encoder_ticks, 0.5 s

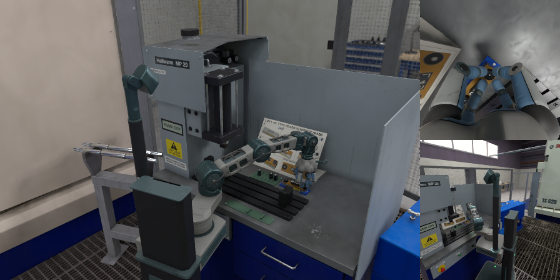R joints -5 47 65 32 -1 82 159, 632 -342 43, 0 1 -100, -95 32 0, 22, tips 0 -21 157, 20 0 158, 0 20 157, -21 0 157. Torso joints 570. Base. Camera -967 -645 1034, 80 43 -42, 46 -89 -4
1990,2577,2793,2416,2034,2987,3852,22,0,-21,157,20,0,158,0,20,157,-21,0,157,570,0,0,2048

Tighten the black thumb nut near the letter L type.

2009,2551,2767,2451,2060,2976,3138,26,0,-22,157,23,0,158,0,23,157,-23,0,157,572,0,0,2048
